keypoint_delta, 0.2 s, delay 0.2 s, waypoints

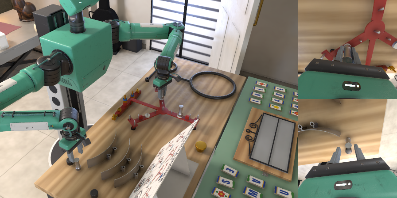R -284 918 763, 0 100 0, -48 0 -88, 44. L 101 931 1218, 0 100 0, -66 0 -75, 24. Base. Camera 1006, 2 62 78, 100 -3 0

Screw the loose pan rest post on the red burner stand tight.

R500500500500500500499500500 L499499500495499532505499467 B500499500
